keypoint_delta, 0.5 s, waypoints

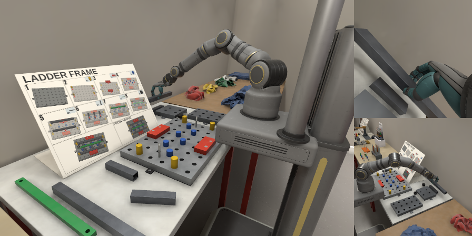R -119 318 1147, -16 98 11, -85 -19 49, 19, tips 14 23 104, 20 55 105, 6 55 105. Base. Camera 388, 1 37 93, 100 -3 0

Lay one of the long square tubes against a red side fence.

R625472485485497504510503489t501526490i498488496m499488495 B501499500
